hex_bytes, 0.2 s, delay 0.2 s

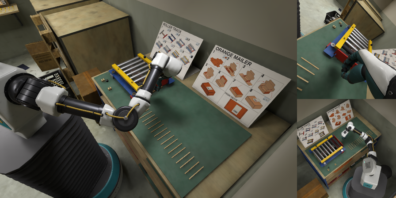R 6 615 662, 0 100 0, -63 0 78, 9, tips 15 34 125, 24 57 125, 6 57 125, -10 43 56, -22 42 51. Base. Camera 757, -5 73 68, 100 6 0

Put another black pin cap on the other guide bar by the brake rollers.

83B8527C28167EF7FFFFF8008008008008008008008008008008008008008008007529DD8E2
